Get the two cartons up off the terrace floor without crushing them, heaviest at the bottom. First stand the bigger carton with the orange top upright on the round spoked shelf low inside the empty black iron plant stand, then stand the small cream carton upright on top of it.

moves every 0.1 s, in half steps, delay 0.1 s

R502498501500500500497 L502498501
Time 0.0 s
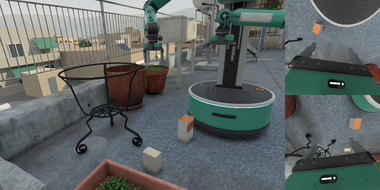C520 R520547531501600499587499450110e524450615 L606539478500600500587500450110e693492446

R508496496 L507492498
R516494490500502500497 L513484493
R529490477 L527468486
R543488466499504502497 L539452480
R559482455500508503500 L551436472
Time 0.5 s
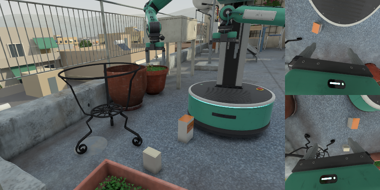C520 R524546527501600499586499449101e524453614 L610534476500600500587500450110e695491444

R574476447502510501497 L561426467
R581472442500512500500 L566420463e547458443
R583470442500512500497 L566420463e541430418
R585468443500512500500 L559428468e532416410
R585468443500512500500 L550440473e528424427
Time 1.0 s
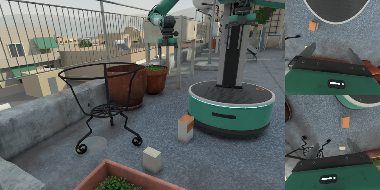C520 R543539513500600500581500441095e531468606 L625515467500600500587500450110e707482432

R584470444500512500500 L539454480e523444452
R578470448500510500500 L526470487e517462470
R568474455500508500500 L515484494e508478484
R557478461500506500500 L507492498
R544484471
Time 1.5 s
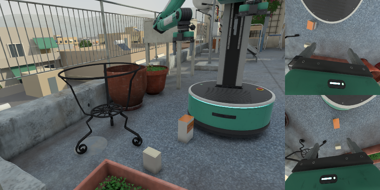C520 R562532499500600500575500434095e539484591 L632507463500600500587500450110e712469420

R531490481
R516494490
hold
hold
hold
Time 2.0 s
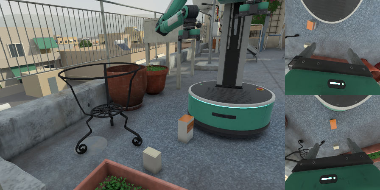C520 R568530495500600500575500434095e543489584 L632507463500600500587500450110e712468420

R502500501
hold
R503500503
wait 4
R502502501 L502502501
R502508501e500512497 L502508501e498510499
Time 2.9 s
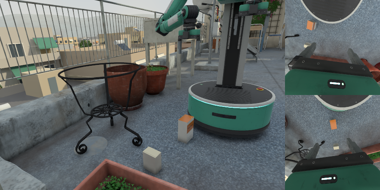C520 R568530495500600500575500434095e543489585 L632507463500600500587500450110e712468420

R502516501e500522497 L502516501e498518499
R500522500e501528496 L500524500e498526499
R500528500e500532497 L500528500e500530500
R502536501e500538497 L502536501e500536500
R502542501e500544497 L502542501e500542500
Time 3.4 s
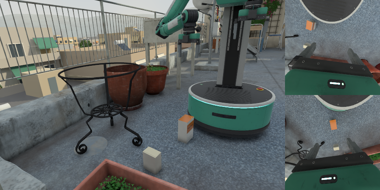C520 R568536496500600500575500434095e543494584 L632513463500600500587500450110e712473420

R500546500e501546498 L502548501e502546501
R500552500e503546500 L502552501e503548503
R502552501e503546500 L502552501e503546503
R502546501e501544498 L500546500e500544500
R502542501e500544497 L500544500e500544500
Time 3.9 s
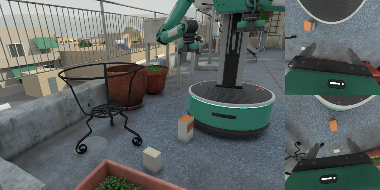C520 R568550496500600500575500434095e544505585 L632526463500600500587500450110e713485420

R500542500e500544497 L500542500e500544500
R500542500e500544497 L502542501e500544500
R500542500e500544497 L502542501e500544500
R502540501e500544497 L502540501e500544500
R502540501e500544497 L502542501e500544500
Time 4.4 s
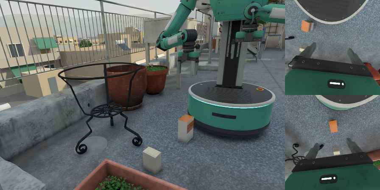C520 R568561495500600500575500434095e544517585 L632537463500600500587500450110e712497420

R502544501e501546498 L502544501e500544500
R500542500e500546497 L500542500e500544500
R500544500e500546497 L500544500e500544500
R500542500e500544497 L502542501e500544500
R502542501e500544497 L502540501e500544500
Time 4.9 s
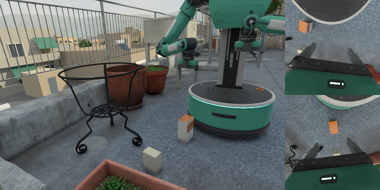C520 R568573495500600500575500434095e544529585 L632549463500600500587500450110e712508420

R502542501e501544498 L502542501e500544500
R502542501e501544498 L500544500e500544500
R500540500e500544497 L500542500e500542500
R500540500e500544497 L500540500e500542500
R500542500e500544497 L502542501e500542500
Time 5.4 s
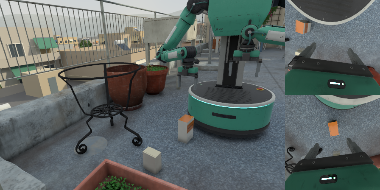C520 R568584495500600500575500434095e544540585 L632560463500600500587500450110e712520420

R502542501e501544498 L502542501e500544500
R502542501e501544498 L502544501e502544501
R502542501e500544497 L500542500e500544500
R500544500e500544497 L500542500e500544500
R500540500e500544497 L500540500e498542499
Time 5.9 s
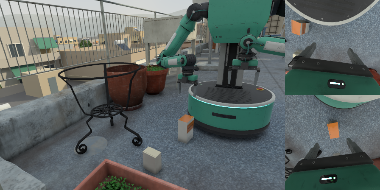C520 R568595496500600500575500434095e544551585 L632572463500600500587500450110e713531420

R500540500e500544497 L502542501e500542500
R500542500e500544497 L502542501e500544500
R500544500e501544498 L502544501e502544501
R502544501e501544498 L500544500e500544500
R502542501e500544500 L500542500e500544500
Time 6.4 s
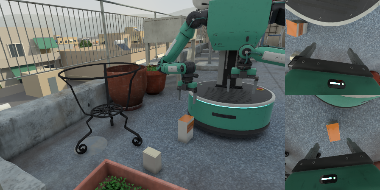C520 R568607495500600500575500434095e544563585 L632583463500600500587500450110e713542420

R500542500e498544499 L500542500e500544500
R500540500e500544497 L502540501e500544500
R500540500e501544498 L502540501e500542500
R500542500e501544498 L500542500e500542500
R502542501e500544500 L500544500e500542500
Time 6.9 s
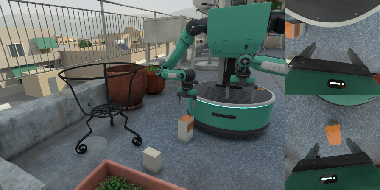C520 R568618495500600500575500434095e544574585 L632594463500600500587500450110e712554420

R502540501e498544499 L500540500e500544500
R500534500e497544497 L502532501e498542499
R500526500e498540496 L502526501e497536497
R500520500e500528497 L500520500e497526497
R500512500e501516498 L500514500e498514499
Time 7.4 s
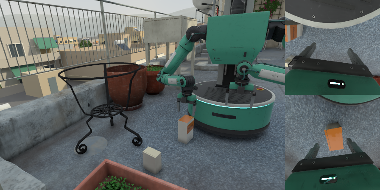C520 R568627495500600500575500434095e543585584 L633603463500600500587500450110e712565420

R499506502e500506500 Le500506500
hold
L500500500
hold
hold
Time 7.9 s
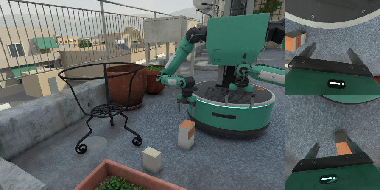C520 R568628496500600500575500434095e543587584 L632605463500600500587500450110e712566419

R499500486
R496500471
R492500447500498500500
R488500429
R489502419500496500500
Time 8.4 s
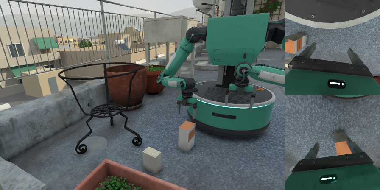C520 R567628488500600500575500434095e544589579 L632605463500600500587500450110e712566419

R488506423
R491516441499498502500
R493530464499498502497
R497548485
R499562494500500500497
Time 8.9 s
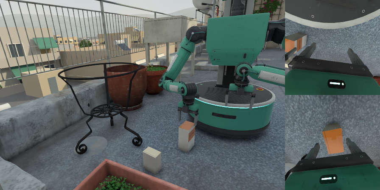C520 R564633473500600500577501436092e545592563 L632605463500600500587500450110e712566419

R500560500
R500546500498500499497
R500526500
R500508500499500502497
hold
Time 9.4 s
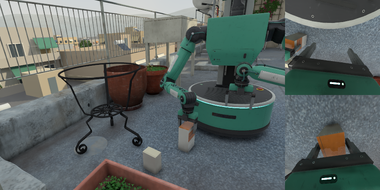C520 R564645472500600500577500436083e548593564 L632605463500600500587500450110e712566419

R500498500500500500497
hold
R499498502500500500497
hold
R502498501500500500497
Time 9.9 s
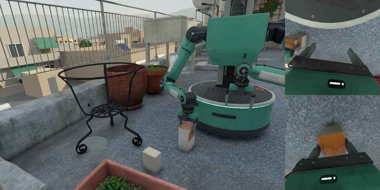C520 R564645472500600500577500436077e548593564 L632605463500600500587500450110e712566419

hold
R500498500500500500497
hold
R500500500499500502497
R500500500
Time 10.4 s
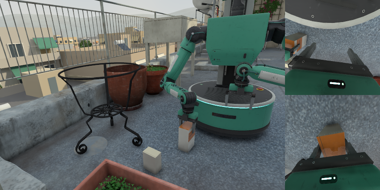C520 R564645472500600500577500436068e548593564 L632605463500600500587500450110e712566419

R500500500500500500497
R499498502
R499498502500500500497
hold
R500498500
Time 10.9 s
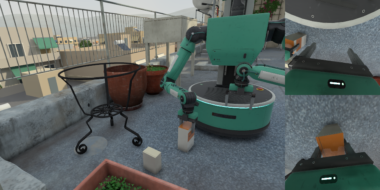C520 R564645472500600500577500436065e548593564 L632605463500600500587500450110e712566419

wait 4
R498496499
hold
hold
hold
R500484500
R500468500
R497444500
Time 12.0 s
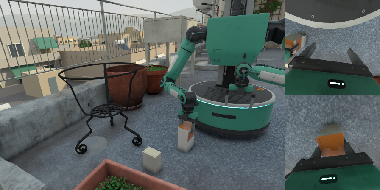C520 R564644472500600500577500436065e548593564 L632605463500600500587500450110e712566419

R493424502
R486402504500502500500
R482392506500504500500e454470483
R479386506500508500500e427448479
R475386508500512500500e411430477
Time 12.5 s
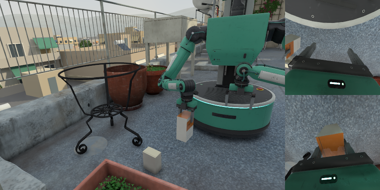C520 R562624473500600500576500435065e542589562 L632605463500600500587500450110e712566419

R472386509500514500500e408420477
R471388510500516500500e411414479
R470386512500518500500e414406482
R470388512500518500500e420400484
R468386510500518500500e426392489
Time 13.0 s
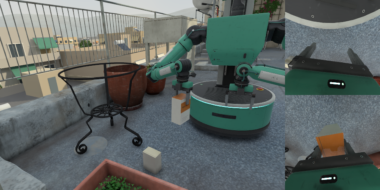C520 R555595476500600500567500426065e519569557 L632605463500600500587500450110e712567419

R466386511500520500500e434388493
R466386511500522500500e442384499
R467388512500522500500e451384504
R466386511500522500500e457386512
R464390512500522500500e466390516
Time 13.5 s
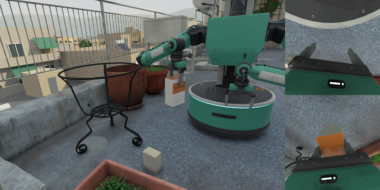C520 R546567479500600500553500415065e503540556 L632605463500600500587500450110e712566419

R463390514500522500500e475390518
R461388513499522502500e481396523
R459392513499522502500e487406528
R456394513500524500500e493408528
R452396515500524500500e502414530
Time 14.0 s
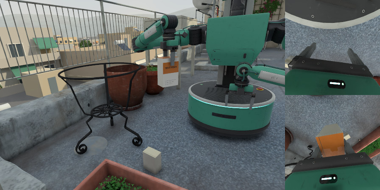C520 R536539482500600500536500407065e497513562 L632605463500600500587500450110e712567419

R446396516500524500500e503422528
R439404518500524500500e504440529
R432408520499524502500e506450531
R423420522499524502500e508456532
R413432522499524502500e507466529
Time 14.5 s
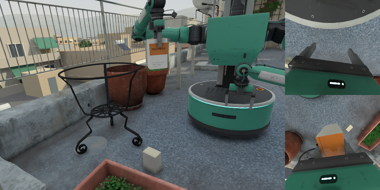C520 R521514486500600501515501401065e497494570 L632605463500600500587500450110e712566420

R403450524500524500500e507474529
R397466525500524500500e507480526
R393484527500522500500e504496521
R392500526499522502500e502504517
R395518525500522503500e500510510
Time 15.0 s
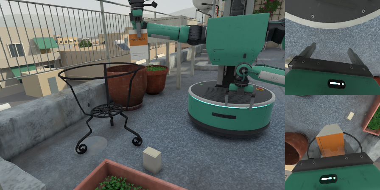C520 R495503493501600500493500400065e499488577 L632605463500600500587500450110e712566419

R397532522500524503500e500512510
R403548522502522501500
R408560521502522501500
R416572517500522503500
R421578515499520502500
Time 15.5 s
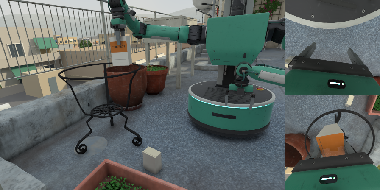C520 R468513499501600501473501404065e499492580 L632605463500600500587500450110e712566420

R427584513499520502500
R433588513502520501500
R440594511502518501500
R446596510500518503500e496514489
R450600511500516503500
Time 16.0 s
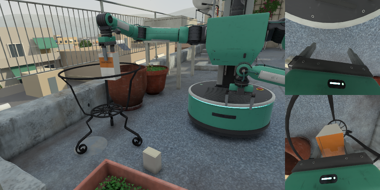C520 R449535502501600500456501410065e499498580 L632605463500600500587500450110e712566420

R455598508500516503500
R461602507500514500500
R465598505500512500500
R475586505502510501500
R485570503500506503500
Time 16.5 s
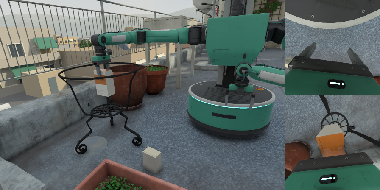C520 R437561505501600500444501417065e498503577 L632605463500600500587500450110e712567419

R493548502
R497530500
R501512498500500500500
hold
hold
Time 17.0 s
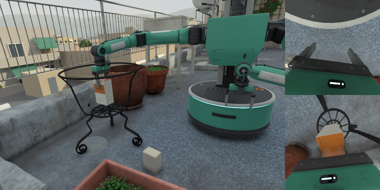C520 R435574505500600500442500419065e497507574 L632605463500600500587500450110e712567419

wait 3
R503494500
hold
hold
R500494500
hold
hold
R507500495
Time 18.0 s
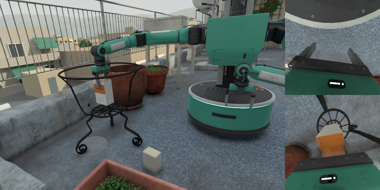C520 R435574505500600500442500419065e497507574 L632605463500600500587500450110e712567419

R510506488
R514518483
R512528482e498502483
R509532489
R504528495
